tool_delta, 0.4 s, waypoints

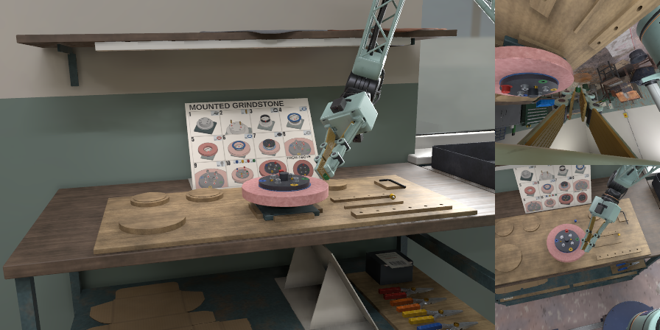R 184 246 1086, -42 51 -75, 73 -30 -62, 13. Base. Camera 381, -1 21 98, 100 3 0

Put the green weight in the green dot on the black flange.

R503450469517446478487 B500500500
